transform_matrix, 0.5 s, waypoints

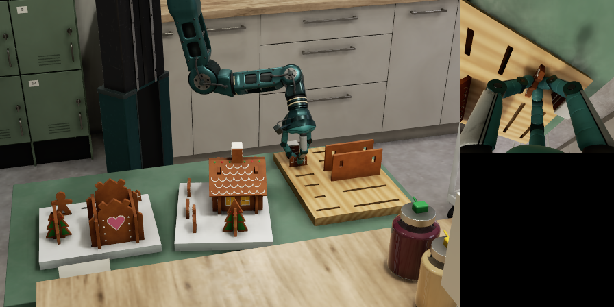R 441 76 52, 4 -4 -100, -72 70 -5, 5, tips 0 -15 152, 7 4 150, -7 4 151. Base. Camera 1236 -1546 1030, -47 74 -47, 84 53 -1
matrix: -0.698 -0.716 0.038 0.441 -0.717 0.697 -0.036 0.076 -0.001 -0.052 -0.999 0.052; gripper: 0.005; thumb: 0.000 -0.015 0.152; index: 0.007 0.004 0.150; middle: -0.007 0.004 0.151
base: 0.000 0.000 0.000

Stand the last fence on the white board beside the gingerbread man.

matrix: -0.691 -0.722 0.038 0.441 -0.723 0.690 -0.034 0.076 -0.001 -0.051 -0.999 0.080; gripper: 0.000; thumb: 0.000 -0.004 0.147; index: -0.002 -0.001 0.145; middle: 0.003 -0.002 0.145
